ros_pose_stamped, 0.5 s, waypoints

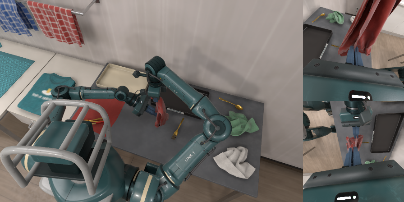R 419 -116 376, 0 -1 -100, 99 17 0, 3. L 434 -112 213, 0 -87 -50, -100 -1 0, 2. Base. Camera -62 -287 1122, 52 21 -83, 34 -94 -3
right_pose: {position: {x: 0.4187, y: -0.1160, z: 0.3761}, orientation: {x: 0.645, y: 0.764, z: -0.001, w: 0.004}}
right_gripper: {position: 0.0026}
left_pose: {position: {x: 0.4337, y: -0.1119, z: 0.2131}, orientation: {x: 0.614, y: -0.611, z: 0.355, w: 0.353}}
left_gripper: {position: 0.0017}
base: {forward: 0.0000, left: 0.0000, turn_left: 0.000}

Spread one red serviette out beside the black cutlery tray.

right_pose: {position: {x: 0.4197, y: -0.1163, z: 0.3710}, orientation: {x: 0.655, y: 0.755, z: 0.008, w: -0.003}}
right_gripper: {position: 0.0000}
left_pose: {position: {x: 0.4331, y: -0.0907, z: 0.2176}, orientation: {x: 0.622, y: -0.620, z: 0.340, w: 0.336}}
left_gripper: {position: 0.0000}
base: {forward: 0.0001, left: -0.0001, turn_left: 0.000}
